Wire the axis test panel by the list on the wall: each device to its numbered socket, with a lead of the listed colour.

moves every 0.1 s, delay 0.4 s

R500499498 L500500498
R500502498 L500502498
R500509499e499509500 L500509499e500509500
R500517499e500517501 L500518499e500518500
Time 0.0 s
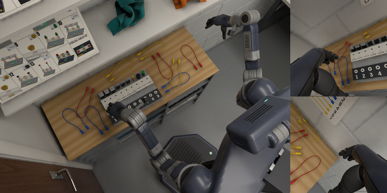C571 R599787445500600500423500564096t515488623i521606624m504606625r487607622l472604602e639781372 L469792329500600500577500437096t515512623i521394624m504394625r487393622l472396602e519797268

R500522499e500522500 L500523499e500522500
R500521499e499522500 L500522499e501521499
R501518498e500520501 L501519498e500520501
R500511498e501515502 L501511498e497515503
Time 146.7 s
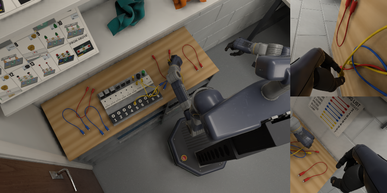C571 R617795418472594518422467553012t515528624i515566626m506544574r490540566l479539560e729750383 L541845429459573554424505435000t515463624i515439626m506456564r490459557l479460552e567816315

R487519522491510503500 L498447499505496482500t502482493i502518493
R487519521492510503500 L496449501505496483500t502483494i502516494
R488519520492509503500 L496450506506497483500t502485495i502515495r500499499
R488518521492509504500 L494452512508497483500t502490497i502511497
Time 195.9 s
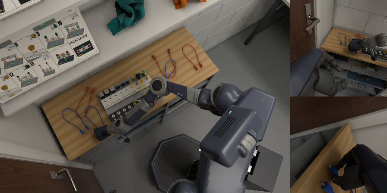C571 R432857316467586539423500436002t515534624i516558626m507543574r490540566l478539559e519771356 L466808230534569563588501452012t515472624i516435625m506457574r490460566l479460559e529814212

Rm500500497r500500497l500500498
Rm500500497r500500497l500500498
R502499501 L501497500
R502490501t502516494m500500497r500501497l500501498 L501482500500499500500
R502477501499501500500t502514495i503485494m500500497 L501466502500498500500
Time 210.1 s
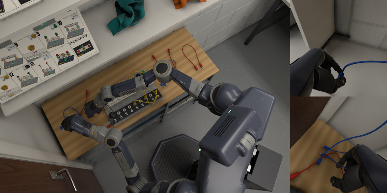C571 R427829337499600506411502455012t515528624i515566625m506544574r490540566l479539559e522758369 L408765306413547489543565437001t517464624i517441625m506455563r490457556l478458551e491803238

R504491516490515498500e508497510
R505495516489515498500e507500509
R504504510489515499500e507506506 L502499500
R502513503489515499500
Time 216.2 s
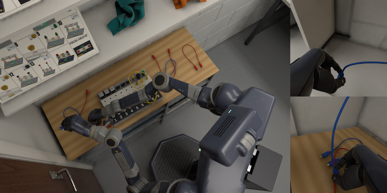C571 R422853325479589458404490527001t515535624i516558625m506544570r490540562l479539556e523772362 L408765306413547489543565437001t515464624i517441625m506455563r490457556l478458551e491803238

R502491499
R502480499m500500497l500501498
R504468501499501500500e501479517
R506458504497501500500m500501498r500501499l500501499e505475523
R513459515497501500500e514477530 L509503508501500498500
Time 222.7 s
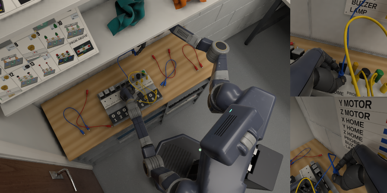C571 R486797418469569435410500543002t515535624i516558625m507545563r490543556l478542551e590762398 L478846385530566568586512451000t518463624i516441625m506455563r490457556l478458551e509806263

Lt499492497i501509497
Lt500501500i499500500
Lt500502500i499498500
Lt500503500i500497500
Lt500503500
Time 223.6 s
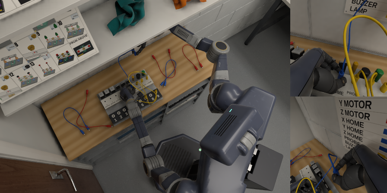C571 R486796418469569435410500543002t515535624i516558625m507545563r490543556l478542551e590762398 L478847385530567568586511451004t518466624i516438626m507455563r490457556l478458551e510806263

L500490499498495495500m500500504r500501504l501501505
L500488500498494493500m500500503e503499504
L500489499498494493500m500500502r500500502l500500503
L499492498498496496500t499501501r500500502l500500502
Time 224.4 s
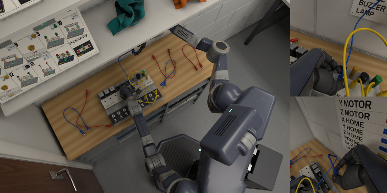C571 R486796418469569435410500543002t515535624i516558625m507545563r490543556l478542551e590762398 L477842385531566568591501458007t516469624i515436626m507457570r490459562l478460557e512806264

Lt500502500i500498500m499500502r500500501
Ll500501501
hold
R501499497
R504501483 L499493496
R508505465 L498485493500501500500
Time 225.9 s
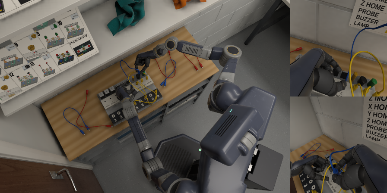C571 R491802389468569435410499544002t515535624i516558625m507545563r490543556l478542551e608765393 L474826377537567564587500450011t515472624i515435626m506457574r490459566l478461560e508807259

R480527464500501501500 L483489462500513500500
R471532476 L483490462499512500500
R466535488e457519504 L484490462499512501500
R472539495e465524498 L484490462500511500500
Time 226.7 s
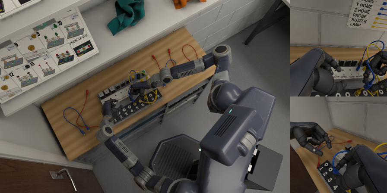C571 R481822355466568435411499545002t515535624i516558625m507545563r490543556l478542551e595768396 L461815345556569546563501422011t515472624i515435626m506457574r490459566l478461560e499807247

Re499507496
L500500499
R501500500
hold
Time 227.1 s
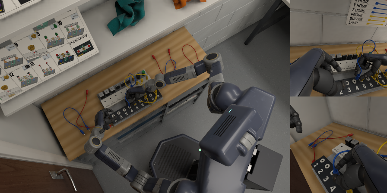C571 R476838354466568435411499545002t515535624i516558625m507545563r490543556l478542551e590780390 L455812330560569540555500416011t515472624i515435626m506457574r490459566l478461560e495805243

hold
R500503499499500500500
R500506499497500501500
R501506499
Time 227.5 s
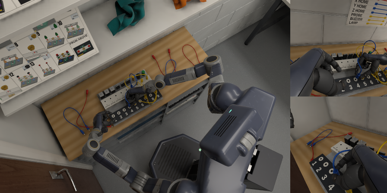C571 R476840354466568435411499546002t515535624i516558626m507545563r490543556l478542551e590782389 L454811328560569539554501416011t515472624i515435626m506457574r490459566l478461560e495805243

R501505500
R501506500
R502507499
hold
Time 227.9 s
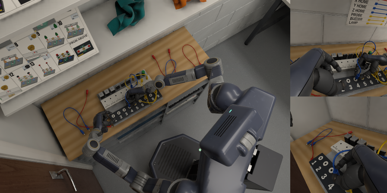C571 R476841354465566434411499546002t515535624i516558626m507545563r490543556l478542551e591786386 L454811328560569539554500416011t515472624i515435626m506457574r490459566l478461560e495805243

hold
R501503499
hold
R501504499t501521492i503480491
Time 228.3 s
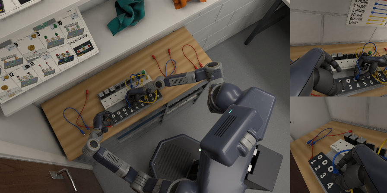C571 R476843355465565433411499546002t516535624i516558626m507545563r490543556l478542551e592789383 L454811328560569539554501416011t515472624i515435626m506457574r490459566l478461560e495805243

R502506499t502525490i504476489e498502499
R502509499i505475489
R502512499t502526489
R503513498
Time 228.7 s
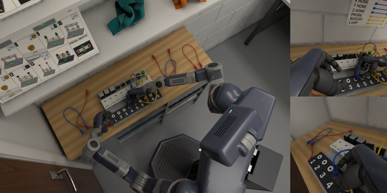C571 R476844355465565433411499546002t516535624i516558626m507545563r490543556l478542551e592789383 L454811328560569539554501416011t515472624i515435626m506457574r490459566l478461560e495805243

hold
hold
R500502497
R499499497
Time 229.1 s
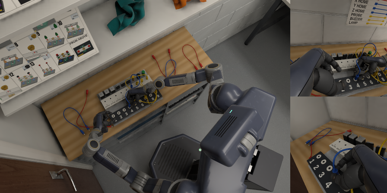C571 R476845355464565433411499546001t519535624i516558625m507545563r490543556l478542551e592791382 L454811328560569539554501416011t515472624i515435626m506457574r490459566l478461560e495805243

R499499497
hold
hold
hold
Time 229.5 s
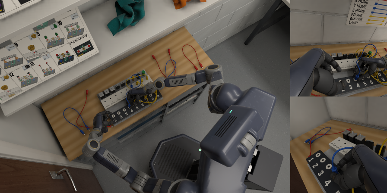C571 R476846355464566434411499546001t519536624i516558626m507545563r490543556l478542551e592791382 L454811328560569539554501416011t515472624i515435626m506457574r490459566l478461560e494805243

Rt499518493i504481492m500500502r500499502l500499501
Rt497504498i501494497m500499506r500498506l501499502
Rt496495500i499504499m500497508r500499506l501498507
Rt496494501i497505500m499499508r500498508l501498505
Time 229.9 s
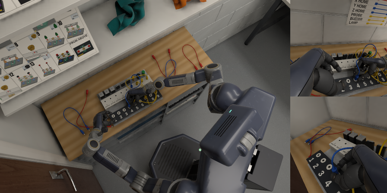C571 R476846355465566433411499546001t519536624i516559626m507545563r490543556l478542551e592791382 L454811328560569539554501416011t515472624i515435626m506457574r490459566l478461560e495805243

Ri499505500m500499504l500499503
R501498499t498496500m500500502l500500502
R501494499i500501500m500500502
R500489499500501500500i500499500
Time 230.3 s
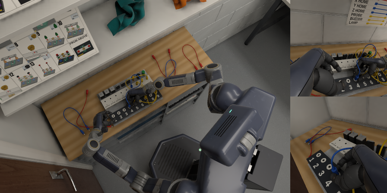C571 R476846355465566433411499546003t517534624i516560625m507544568r490541560l478540554e592791382 L454811328560569539554500416011t515472624i515435626m506457574r490459566l478461560e495805243

R499487499t501500500i500499500l501500501
R499488499t501501500i500499500
R500493498l500500501
hold
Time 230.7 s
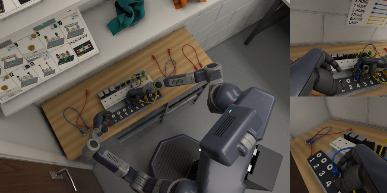C571 R476845355465566433411499546010t514529624i515564625m507543573r490540566l478539558e592790383 L454811328560569539554500416011t515472624i515435626m506457574r490459566l478461560e495805243

hold
hold
R501499500t500504500i500496500
R502498501
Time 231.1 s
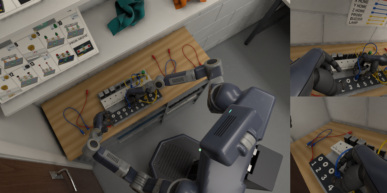C571 R475841354465566434411500547009t515529624i515564625m506543574r490540566l479539559e591785387 L454811328560569539554500416011t515472624i515435626m506457574r490459566l478461560e495805243

Rt500504500i500495500
Rt500504500i500495500
R501501498t500504500i500495500
R501503498t500504500i500495500
R502505498t500504500i501495500
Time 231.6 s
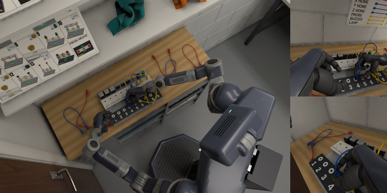C571 R476841355465566433412500547004t515533624i516560625m506543574r490540566l478539559e591785387 L454811328560569539554500416011t515472624i515435626m506457574r490459566l478461560e495805243

R502507499t500502499i500497499
R503510499t500508498i501491497m500500499r500500499l501500499
R503513499500500499500t499509497i501491497m500500497r500500497l501500498
R503515499l501500497
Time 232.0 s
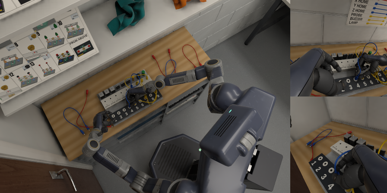C571 R476841355464566433412499547000t515536624i516556626m506543574r490540566l478539559e592786386 L454811328560569539554500416011t515472624i515435626m506457574r490459566l478461560e495805243

R504514499m500500497r500500497
R505514499m500500497r500500497l500500498
R504513498e497501500
R502507497e494494506
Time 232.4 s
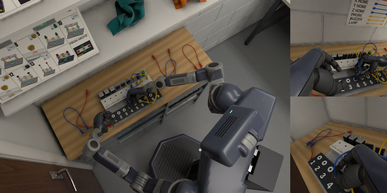C571 R476843355463565433412499547000t517536625i516554626m506543572r490540564l479540558e593789383 L454811328560569539554501416011t515472624i515435626m506457574r490459566l478461560e495805243

R500502496t498509498m500501498r500501499l500501499e493490510
R499501496
hold
hold
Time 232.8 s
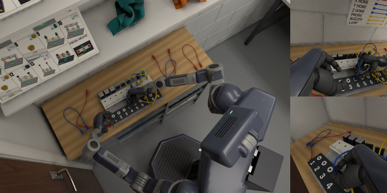C571 R476843355463564433412499548000t518536624i517555626m506543569r490540561l479540555e593790382 L454811328560569539554501416011t515472624i515435626m506457574r490459566l478461560e495805243

hold
Rt499510497i502489497r500501499l501500499
Ri502489496
Rt499505498i501495498m500500501r500500501l501499501
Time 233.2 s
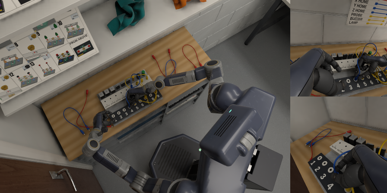C571 R476843355464565433412500547000t517537625i516554626m506544567r490541560l478541555e591787385 L454811328560569539554500416011t515472624i515435626m506457574r490459566l478461560e494805243

Rt499497499i499505499m500499505l500499504
Rt499492499i499511499m500499507r500500502
Rt498491500i498511500r500500502
Rt498492500i498510500r500500502l500500502
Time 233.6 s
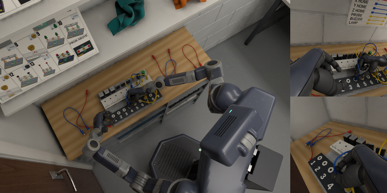C571 R476843355464565433412500547000t516537625i517554626m506544567r490541560l479541554e591787385 L454811328560569539554501416011t515472624i515435626m506457574r490459566l478461560e495805243

Rt499497500i499504500r500500502
Ri500501500r500500502
R501497499t500501500i500499500r500500502
R501488499
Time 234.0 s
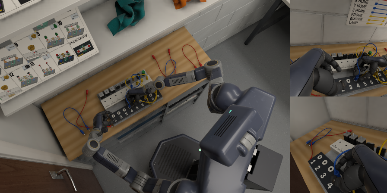C571 R476843354465566433412500547010t515529624i515564625m506543574r490541562l478540558e591787385 L454811328560569539554500416011t515472624i515435626m506457574r490459566l478461560e495805243

R501478500r500500502
R500467500l501499501e493463524
R501459498e491454526
R503453493e501466516
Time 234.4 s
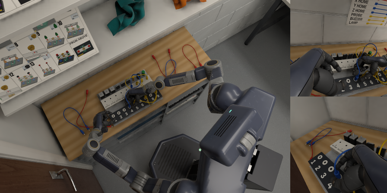C571 R476843354465566433412500547012t515528624i515566625m506543574r490541565l478540559e591787385 L454811328560569539554500416011t515472624i515435626m506457574r490459566l478461560e495805243

R505456490
R504472493
hold
R501497499
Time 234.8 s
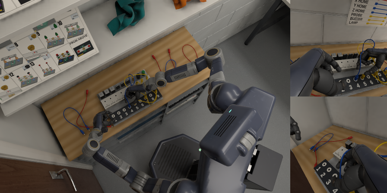C571 R476828354465566433411500547012t515528624i515566625m506543574r490541566l479539560e589772395 L454811328560569539554500416011t515472624i515435626m506457574r490459566l478461560e495805243

hold
hold
hold
Ri500498500
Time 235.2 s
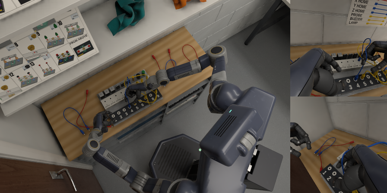C571 R477819352465565433412500547012t515528624i515566626m506543574r490541566l479539560e592769396 L454811328560569539554501416011t515472624i515435626m506457574r490459566l478461560e495805243

hold
R501497498
R504481491i500499499
R508464486500501501500
R507470489
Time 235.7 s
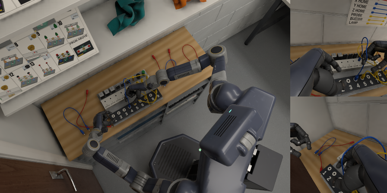C571 R477819352465565433412500547012t515528624i515566625m506543574r490541566l479539560e592768396 L454811328560569539554500416011t515472624i515435626m506457574r490459566l478461560e495805243

Ri500499500
R500495498i501499500
Ri501498500
hold
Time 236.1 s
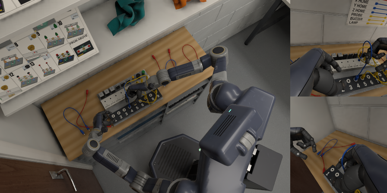C571 R479811349464565433412500547011t515528624i515565625m506543574r490541566l479539560e595769395 L454811328561569539554500416011t515472624i515435626m506457574r490459566l478461560e495805243

B502502494
B506506481
Ri501497500 B512510466
B516514453
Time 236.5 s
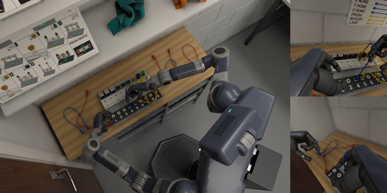C571 R479809348464565433412500548012t515528624i515567625m506543574r490541566l479539560e596770394 L454811328561569539554500416011t515472624i515435626m506457574r490459566l478461560e495805243

B520517443
B523519435
Ri500499499 B525520429
B525520427
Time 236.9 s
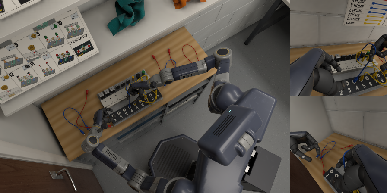C571 R481808352460565435415500552012t515528624i515566626m506543574r490541566l479539560e599770392 L455811334562569536549501413011t515472624i515435626m506457574r490459566l478461560e490805246

B525520428
Ri499501500 B524519432
B521517439
Ri499502501 B518515449
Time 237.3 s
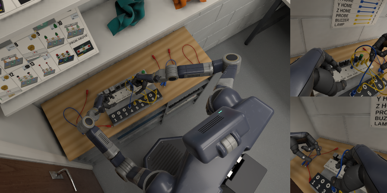C571 R485808367448565444426499568011t515528624i516564625m506543574r490541566l479539560e610770383 L456811353568569523532501405011t515472624i515435626m506457574r490459566l478461560e475805261

B513512461
B508508474
B504503489
hold
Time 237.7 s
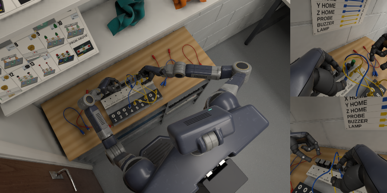C571 R494808381438565456442499581011t515528624i515564625m506543574r490541566l479539560e619770372 L462811374572569509512500401011t515472624i515435626m506457574r490459566l478461560e462805280

hold
hold
hold
hold
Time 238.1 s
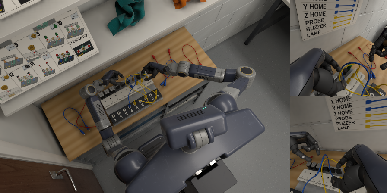C571 R498808386435565462449499586012t515528624i515566626m506543574r490541566l479539560e622770366 L466811382572569503503500400011t515472624i515435626m506457574r490459566l478461560e458805288

B500502496
B499506484
B499513466
B499520451
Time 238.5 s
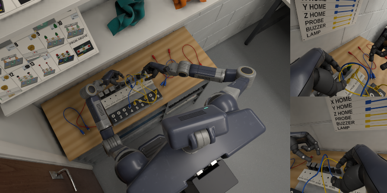C571 R499808386435565461449499586012t515528624i515566626m506543574r490541566l479539560e622770366 L466811382572569503504500400011t515472624i515435626m506457574r490459566l478461560e458805288

B498524442
B498524440
B499522445
B499517458
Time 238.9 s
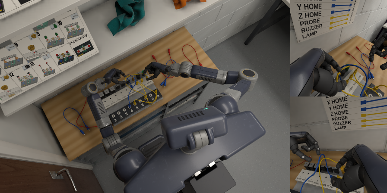C571 R503808387433565465453499588012t515528624i515566626m506543574r490541566l479539560e625770361 L470811384572569499499500400011t515472624i515435626m506457574r490459566l478461560e457805290

B499510475
hold
hold
hold
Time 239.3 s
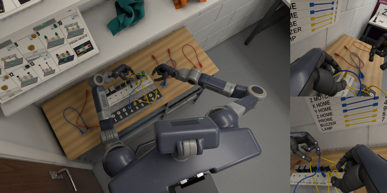C571 R514808385428565477469499595012t515528624i515566626m506543574r490541566l479539560e631770339 L482811388571569487481501402011t515472624i515435626m506457574r490459566l478461560e453805299

hold
hold
hold
L487502487501496502500
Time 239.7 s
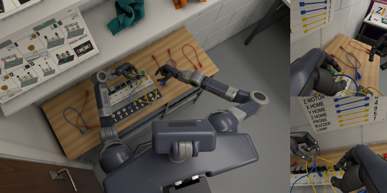C571 R517808385427565480473499596012t515528624i515566626m506543574r490541566l479539560e632770334 L485811390570569484477500403011t515472624i515435626m506457574r490459566l478461560e452805301

L475505476501492505500
L472505473501488508500
L475505474501485510500
L477505476500484510500
